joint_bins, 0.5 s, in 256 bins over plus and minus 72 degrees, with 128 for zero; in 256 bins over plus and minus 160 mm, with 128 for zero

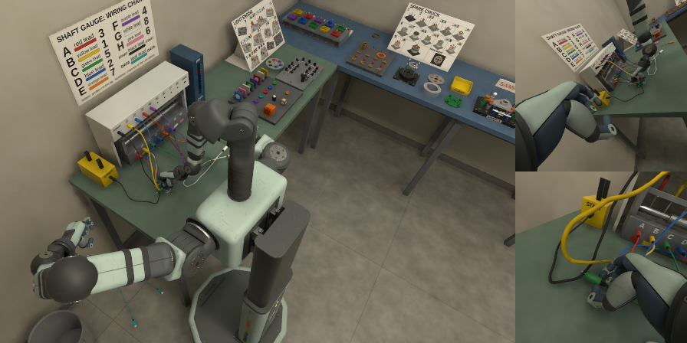R joints 106 -6 2 104 -25 39 10, 497 -50 860, 1 52 -86, 100 -4 -1, 6, tips 14 26 91, 15 52 92, 5 37 62, -8 34 55. L joints 169 45 -38 118 -38 -36 -70, 394 302 1101, 5 -41 -91, -67 66 -34, 14, tips 14 -21 90, 14 -58 91, 6 -37 62, -8 -34 55. Torso joints 808. Base. Camera -255 452 2106, 31 -54 -79, -81 -59 8

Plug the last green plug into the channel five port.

129 129 127 130 126 128 126 0 129 134 125 129 121 124 128 128 126 128 128 126 128 128 128 128 128 128 128 42 128 128 128 128 128 128 128 128 128 128 128 128 128 128 128 128
